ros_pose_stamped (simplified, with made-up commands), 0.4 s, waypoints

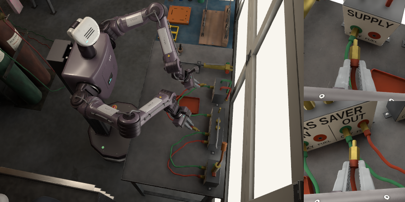R 600 -148 104, 59 -16 -79, -26 -97 1, 14. L 607 125 105, 58 17 -79, 28 -96 0, 14. Base. Camera 581 -697 1493, -15 43 -89, 98 19 -7
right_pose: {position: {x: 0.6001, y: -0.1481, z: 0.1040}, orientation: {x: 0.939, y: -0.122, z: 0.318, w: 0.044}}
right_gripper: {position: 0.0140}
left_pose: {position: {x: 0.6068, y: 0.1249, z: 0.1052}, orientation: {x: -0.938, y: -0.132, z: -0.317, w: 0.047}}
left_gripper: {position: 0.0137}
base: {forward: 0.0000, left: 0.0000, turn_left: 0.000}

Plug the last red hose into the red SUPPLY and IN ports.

right_pose: {position: {x: 0.6356, y: -0.1021, z: 0.0886}, orientation: {x: 0.947, y: 0.008, z: 0.320, w: -0.002}}
right_gripper: {position: 0.0000}
left_pose: {position: {x: 0.6381, y: 0.1093, z: 0.0889}, orientation: {x: -0.947, y: -0.015, z: -0.322, w: 0.007}}
left_gripper: {position: 0.0000}
base: {forward: 0.0001, left: 0.0000, turn_left: 0.000}
